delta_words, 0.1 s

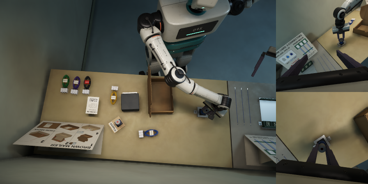R 455 1179 195, 0 100 0, -71 0 71, 30. L 715 936 330, -24 64 -73, -83 26 50, 128. Base. Camera 1256, 1 96 26, 100 -1 0

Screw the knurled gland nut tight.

R down 1 away 1 cw 27 close 10 L right 0 tipaway 0 B500500500
